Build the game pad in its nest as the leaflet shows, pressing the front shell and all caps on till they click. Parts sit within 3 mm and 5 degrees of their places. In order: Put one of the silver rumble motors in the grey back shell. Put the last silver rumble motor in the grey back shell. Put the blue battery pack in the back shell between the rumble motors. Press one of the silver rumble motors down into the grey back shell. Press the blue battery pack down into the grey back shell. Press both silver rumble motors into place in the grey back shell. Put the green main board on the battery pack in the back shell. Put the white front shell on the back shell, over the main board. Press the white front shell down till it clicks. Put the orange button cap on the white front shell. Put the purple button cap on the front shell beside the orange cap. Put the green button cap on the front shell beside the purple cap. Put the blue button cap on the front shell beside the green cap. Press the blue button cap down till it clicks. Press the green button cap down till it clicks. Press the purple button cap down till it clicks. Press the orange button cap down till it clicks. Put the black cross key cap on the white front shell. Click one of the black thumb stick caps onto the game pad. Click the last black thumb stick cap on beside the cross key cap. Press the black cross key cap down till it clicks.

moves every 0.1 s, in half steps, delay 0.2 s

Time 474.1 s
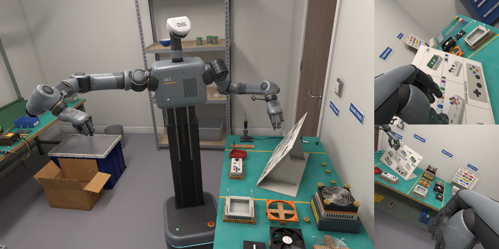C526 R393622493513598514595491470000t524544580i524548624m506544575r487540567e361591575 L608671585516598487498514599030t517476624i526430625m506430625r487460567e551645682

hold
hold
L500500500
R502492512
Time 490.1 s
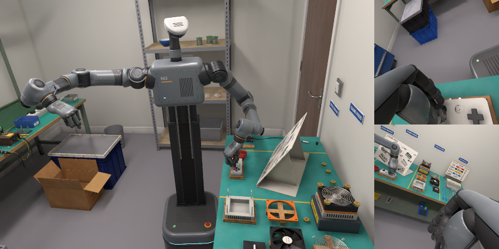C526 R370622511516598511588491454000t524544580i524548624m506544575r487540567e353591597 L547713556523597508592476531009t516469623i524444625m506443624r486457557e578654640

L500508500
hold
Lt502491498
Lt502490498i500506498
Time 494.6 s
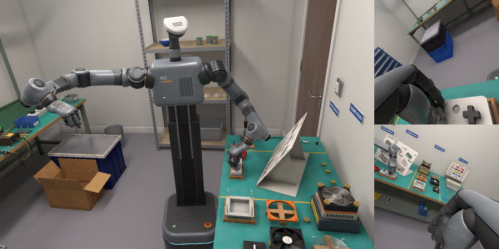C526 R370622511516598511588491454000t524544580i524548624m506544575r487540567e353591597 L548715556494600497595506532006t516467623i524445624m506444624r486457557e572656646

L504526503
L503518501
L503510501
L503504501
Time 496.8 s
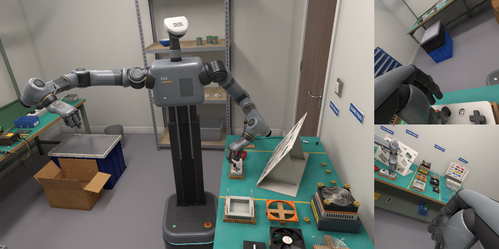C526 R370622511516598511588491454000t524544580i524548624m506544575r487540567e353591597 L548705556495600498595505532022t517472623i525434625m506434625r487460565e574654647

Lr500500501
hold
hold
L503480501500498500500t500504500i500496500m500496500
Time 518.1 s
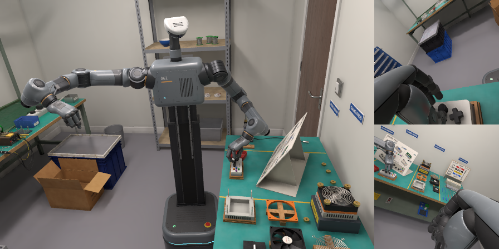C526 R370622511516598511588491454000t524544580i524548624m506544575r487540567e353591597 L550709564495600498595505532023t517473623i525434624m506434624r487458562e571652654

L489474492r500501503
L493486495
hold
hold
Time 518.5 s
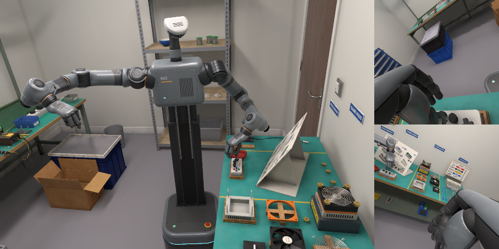C526 R370622511516598512588491454000t524544580i524548624m506544575r487540567e353591597 L547703562495600498595505532022t517472623i525434624m506434625r487460566e572651653

hold
Lt504498500i500496501m500499500
Lt528486497i502477501m500488503r500501507
Lt546467485i505449492m500455502r500491533
Lt546451469i506439480m500436493r497451552
Lt521443458i506448473m500432477r492407531
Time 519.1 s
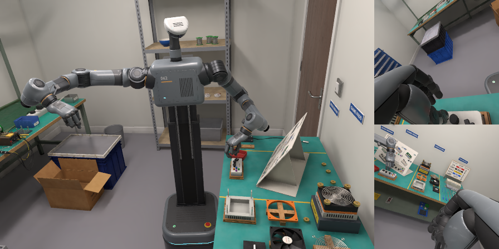C526 R370622511516598512588491454000t524544580i524548624m506544575r487540567e353591597 L547703562495600498595505532026t534466623i526421626m506427627r487461571e572651653

Lt497454464i503473481m500458478r492409501
Li501488489m500481485
Lt493492494i500500501m500496496
Lt496506505i497522518m500519512r500504503
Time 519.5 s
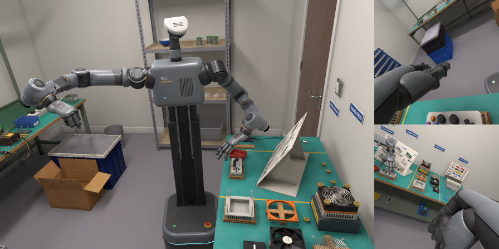C526 R370622511516598511588491454000t524544580i524548624m506544575r487540567e353591597 L547703562495600498595505532031t567404579i533361601m506354609r480369609e572651653

Lt493520512i494555529m500566517r504543517
Lt483533512i492577522m500596487r508586499
Lt471543503i494566508m500580459r507586463
Lt470538495m500540456r504554452
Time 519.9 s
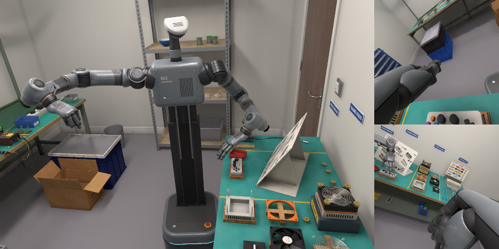C526 R370622511516598512588491454000t524544580i524548624m506544575r487540567e353591597 L547703562495600498595505532000t555416586i528409627m506417623r483407619e572651653

Lt480524494
hold
Lt489506497i500498500m500500495r500501494
L503502501500496500500t490503495r500500495
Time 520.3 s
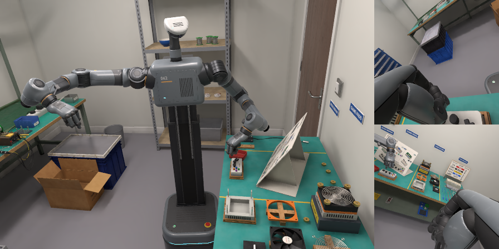C526 R370622511516598512588491454000t524544580i524548624m506544575r487540567e353591597 L547703562495600498595505532000t535452586i523456622m506456579r487460572e572651653

L510506501501490502500t494501497i500501499r500499496
L515510503500484504500t498500497i500503499
L517512502500478504500i500502500
L517512502500478504500
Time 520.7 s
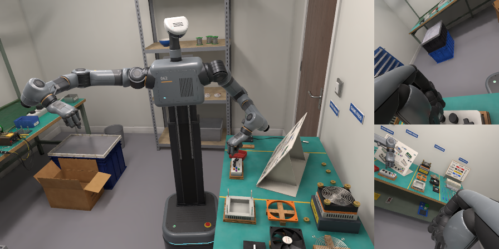C526 R370622510516598512588491454000t524544580i524548624m506544575r487540567e353591597 L549704562494600498593506537000t525455582i524452623m506456575r487460567e570651655

L518512504499478503500
L518514504497478504500i500499500e469504519
L520514503498478505500i500501500e468506516
L520512503500478504500
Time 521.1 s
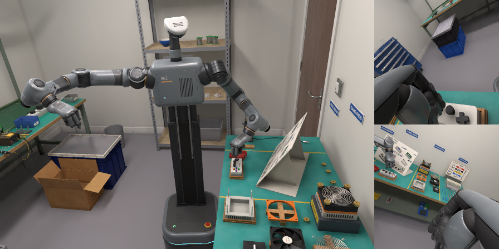C526 R370622511516598512588491454000t524544580i524548624m506544575r487540567e353591597 L552707563492600497585509551000t524456581i524452624m506456575r487460567e565651659

L518512504500476504500
L518514504500476504500
L520514503499478503500
L517510502499482503500
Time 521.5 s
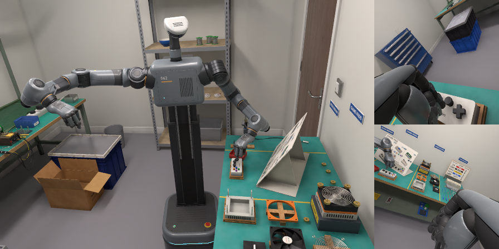C526 R370622511516598512588491454000t524544580i524548624m506544575r487540567e353591597 L556710564488599495575512565000t524456581i523453624m506456575r487460567e559652661

L513508502499484503500
L507506501501490502500
L503502501
hold
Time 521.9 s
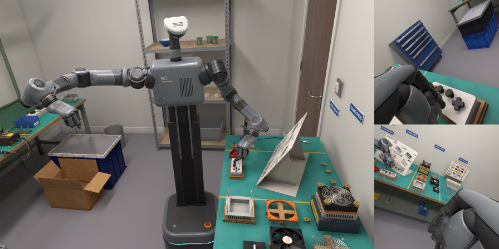C526 R370622511516598512588491454000t524544580i524548624m506544575r487540567e353591597 L559712564487599493565514574000t524456580i523453624m506456575r487460567e556652663

hold
L500510500
L498518501
L495518503
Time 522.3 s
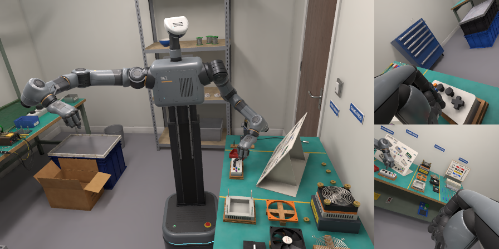C526 R370622511516598511588491454000t524544580i524548624m506544575r487540567e353591597 L560713564487599493565514575000t524456580i523453624m506456575r487460567e556652663

L495512503
L495506503
L495502503
hold
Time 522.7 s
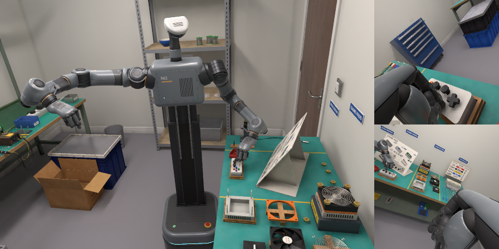C526 R370622511516598512588491454000t524544580i524548624m506544575r487540567e353591597 L558716565487599493565514575000t524456580i523453624m506456575r487460567e555653663

hold
L500500500
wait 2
L498500501
L496500502
hold
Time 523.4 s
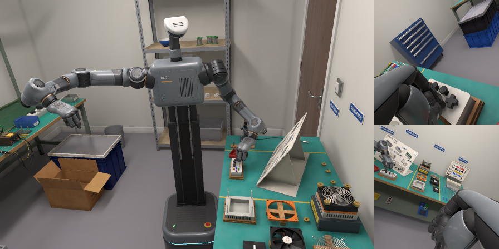C526 R370622511516598512588491454000t524544580i524548624m506544575r487540567e353591597 L558716565487599493565514575000t524456580i523453624m506456575r487460567e555653663

hold
L501500502
hold
hold
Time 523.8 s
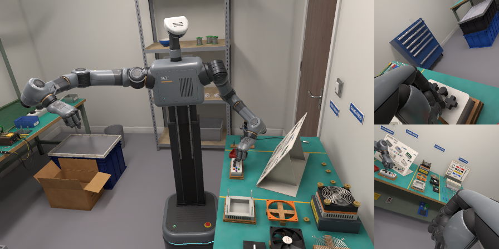C526 R370622511516598512588491454000t524544580i524548624m506544575r487540567e353591597 L558716565487599493565514575000t524456580i523453624m506456575r487460567e555652663

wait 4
L497500499
hold
hold
hold
L501492497
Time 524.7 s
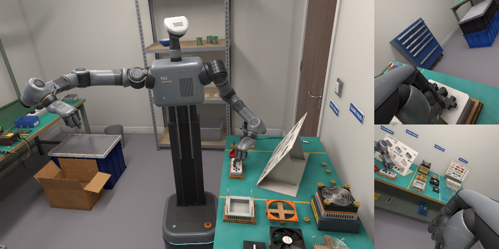C526 R370622511516598511588491454000t524544580i524548624m506544575r487540567e353591597 L557716565487599493565514575000t524456580i523453624m506456575r487460567e554652663

L502484499
L496480509
L491482521
L489492522
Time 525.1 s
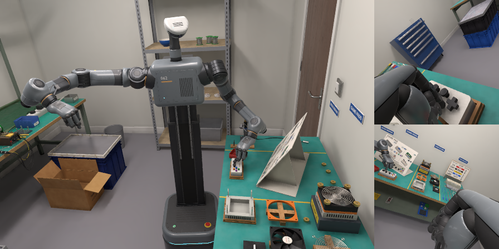C526 R370622510516598512588491454000t524544580i524548624m506544575r487540567e353591597 L557713565487599493565514575000t524456580i523453624m506456575r487460567e555651664

L493502516
L495504507
hold
L500502500
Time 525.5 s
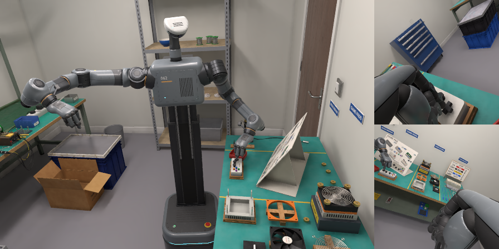C526 R370622511516598511588491454000t524544580i524548624m506544575r487540567e353591597 L555712569487599493565514575000t524456580i523453624m506456575r487460567e553649667

hold
hold
L501508502
L503516501
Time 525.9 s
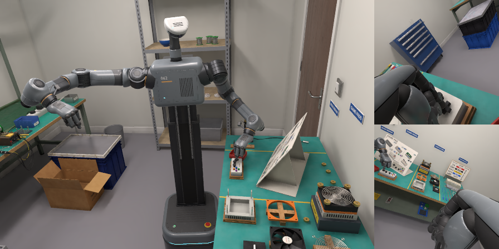C526 R370622511516598511588491454000t524544580i524548624m506544575r487540567e353591597 L555713569487599493565514575000t524456580i523453624m506456575r487460567e552649667

L503518501
L504520503
L504520503
hold
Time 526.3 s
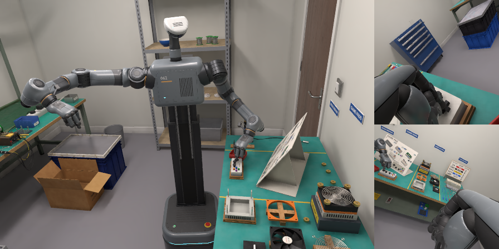C526 R370622511516598511588491454000t524544580i524548624m506544575r487540567e353591597 L555714569486599493565514575000t524456580i523454623m506456575r487460567e552650667

hold
L504526503
L505532504
L505534504i500498501
hold
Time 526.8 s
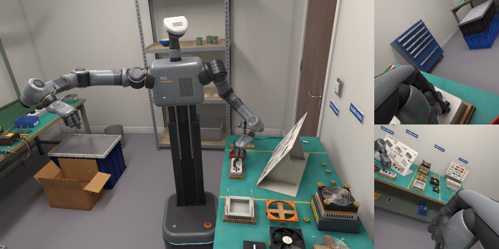C526 R370622511516598511588491454000t524544580i524548624m506544575r487540567e353591597 L555714569486599492565515575000t524456581i523456623m506456575r487460567e552650667

R509498495 L506534506i500496501
R509498495 Li500495502
L506530506t500499500i500495502
L504516503i500495502
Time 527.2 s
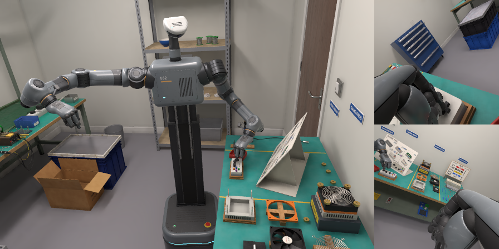C526 R370622511516598511588491454000t524544580i524548624m506544575r487540567e353591597 L555714569486599492565515575000t524457581i523455623m506456575r487460567e552650667

R503500496 L504502500e494502501
L508492489i500496501e502506495
L515486478
R500498500 L518488474i500501500
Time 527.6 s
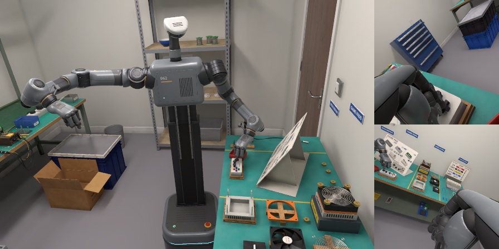C526 R370622511516598511588491454000t524544580i524548624m506544575r487540567e353591597 L556714569487599493565514575000t524456581i524451624m506456575r487460567e552651666

L516496480
L511500487i500501500
hold
hold
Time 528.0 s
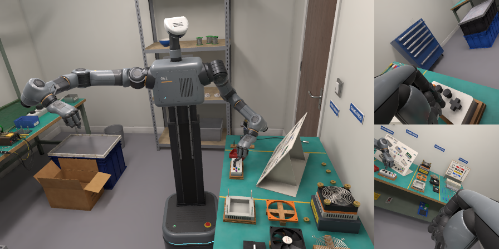C526 R370622511516598511588491454000t524544580i524548624m506544575r487540567e353591597 L559712564487599493565514575000t524456581i524452624m506456575r487460567e556652663

hold
hold
L494512501i500501500
L490522503
L490520508
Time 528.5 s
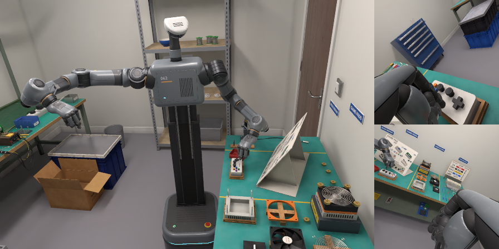C526 R370622511516598511588491454000t524544580i524548624m506544575r487540567e353591597 L559713564487599493565514575000t524456581i524452624m506456575r487460567e556652663

L494512510
hold
hold
Li500501500
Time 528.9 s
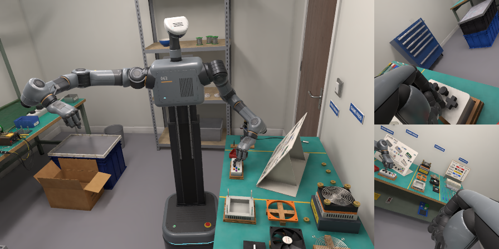C526 R370622511516598512588491454000t524544580i524548624m506544575r487540567e353591597 L558716565487599493565514575000t524456581i524453624m506456575r487460567e554653664

hold
L502500499
L504494495
L505486493
L507482492
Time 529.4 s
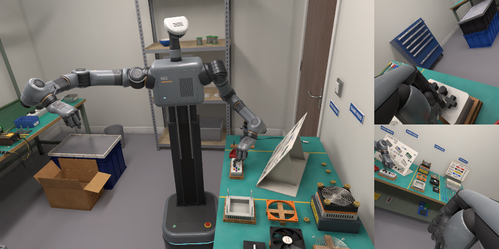C526 R370622511516598511588491454000t524544580i524548624m506544575r487540567e353591597 L558715565487599493565514575000t524456581i524453624m506456575r487460567e555653663

L506484494
L504490498
hold
hold
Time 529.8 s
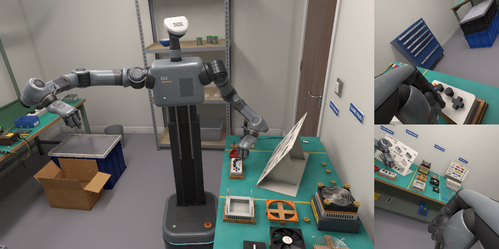C526 R370622510516598512588491454000t524544580i524548624m506544575r487540567e353591597 L559712564487599493565514575000t524456581i524453624m506456575r487460567e556652663

hold
L500478500
L502452499
L503426501
L501410502
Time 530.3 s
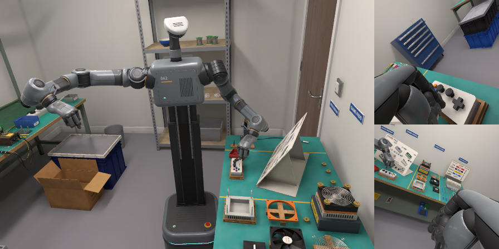C526 R370622510516598512588491454000t524544580i524548624m506544575r487540567e353591597 L559709564487599493565514575000t524456581i524453624m506456575r487460567e557651664

L500406500
L500414500e513486507
L502434499e508494502
L502456499e508494502
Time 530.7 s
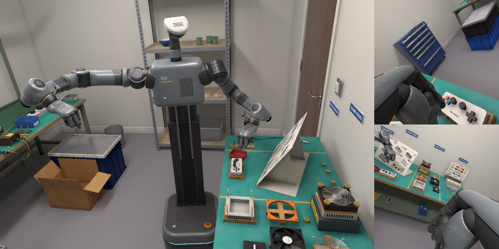C526 R370622511516598511588491454000t524544580i524548624m506544575r487540567e353591597 L559690564487599493565513575000t524456581i524453624m506456575r487460567e561646666

L500478500e507496501
Le501498502
hold
hold
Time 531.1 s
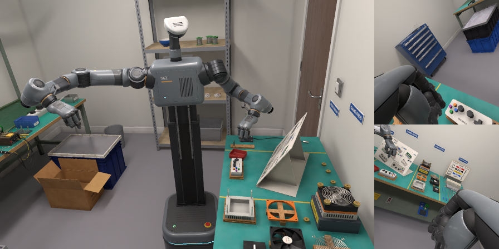C526 R370622511516598512588491454000t524544580i524548624m506544575r487540567e353591597 L559682564487599493565514575000t524456581i524453624m506456575r487460567e562645666

Li500499500
Lt500499507i501492503m500500504r500500501
Lt498507527i502472505m500498520r500501513
Lt495531541i504459503m500477541r500491537
Lt494549534i504453498m500445543r497456552
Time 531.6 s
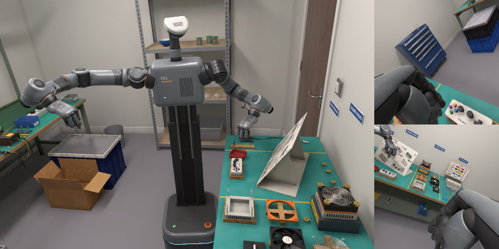C526 R370622511516598512588491454000t524544580i524548624m506544575r487540567e353590597 L559682564487599493565514575000t523456589i524444626m506457582r487460570e562645666

Lt495549516m500446528r495439541
Li502478495m500459509r496448517
Lt499514498m500481500r497471500
Lr499487498
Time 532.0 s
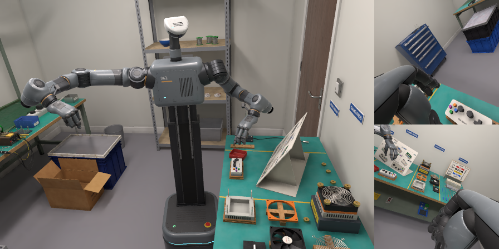C526 R370622511516598512588491454000t524544580i524548624m506544575r487540567e353590597 L559682564487599493565514575091t517508623i528400625m506401625r483406623e562645666

Lt500502499
hold
hold
hold
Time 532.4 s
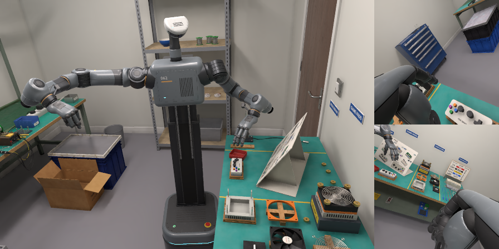C526 R370622511516598511588491454000t524544580i524548624m506544575r487540567e353590597 L559682564487599493565514575096t517512622i529394624m506393625r482393621e562645666

hold
hold
hold
hold
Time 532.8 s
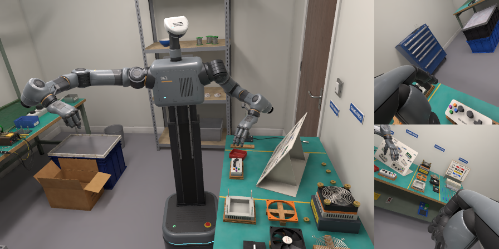C526 R370622511516598512588491454000t524544580i524548624m506544575r487540567e353590597 L559682564487599493565514575096t517512622i529394624m506393625r482393621e562645666

hold
hold
hold
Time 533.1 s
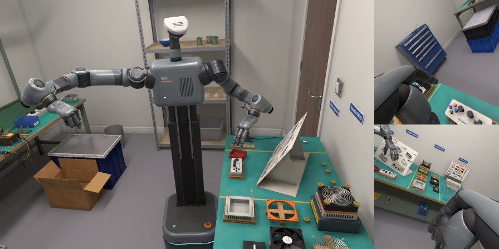C526 R370622511516598511588491454000t524544580i524548624m506544575r487540567e353590597 L559682564487599493565514575096t517512622i529394624m506393625r482393621e562645666

hold
hold
hold
hold
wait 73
done
